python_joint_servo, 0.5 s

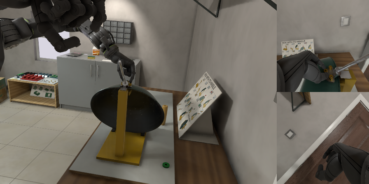R joints 84 63 -56 113 42 -65 50, 602 -279 509, 64 0 -77, 77 0 64, 11, tips 14 23 91, 14 56 92, 5 36 62, -8 34 55, -17 33 50. L joints 119 62 -122 116 60 -45 103, 565 217 317, 21 -49 -85, -92 -40 0, 4, tips 12 -28 104, 14 -52 106, 5 -37 58, -8 -34 52, -18 -33 47. Torso joints 784. Base. Camera 701 -532 538, -11 94 -33, 99 15 8
right.servo_j([1.472, 1.101, -0.971, 1.975, 0.733, -1.132, 0.874])
right.gripper.move(0.011)
right.move_thumb(0.014, 0.023, 0.091)
right.move_index(0.014, 0.056, 0.092)
right.move_middle(0.005, 0.036, 0.062)
right.move_ring(-0.008, 0.034, 0.055)
right.move_little(-0.017, 0.033, 0.050)
left.servo_j([2.078, 1.090, -2.127, 2.022, 1.054, -0.792, 1.797])
left.gripper.move(0.004)
left.move_thumb(0.012, -0.028, 0.104)
left.move_index(0.014, -0.052, 0.106)
left.move_middle(0.005, -0.037, 0.058)
left.move_ring(-0.008, -0.034, 0.052)
left.move_little(-0.018, -0.033, 0.047)
torso.move(0.784)
base.move(0.000, 0.000, 0.000)

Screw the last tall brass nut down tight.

right.move_index(0.015, 0.055, 0.092)
right.move_little(-0.018, 0.033, 0.050)
left.servo_j([2.075, 1.089, -2.127, 2.021, 1.052, -0.792, 1.798])
left.gripper.move(0.000)
left.move_thumb(0.012, -0.032, 0.104)
left.move_index(0.013, -0.046, 0.106)
left.move_middle(0.005, -0.037, 0.063)
left.move_ring(-0.008, -0.034, 0.055)
left.move_little(-0.018, -0.033, 0.050)
